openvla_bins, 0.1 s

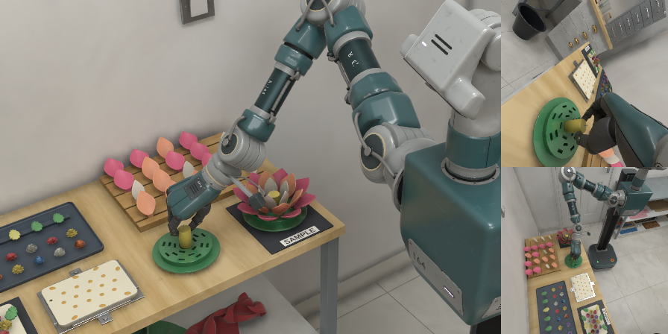R -136 126 1535, -20 59 78, -84 30 -44, 10, tips 15 29 124, 15 65 125, 7 44 65, -10 42 57, -22 41 52. Base. Camera 1035, -5 -82 -57

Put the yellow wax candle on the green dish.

128 128 129 128 128 128 0 128 128 128 128 128 128 128 128 128 128 128 128 128 128 128 128 128 128
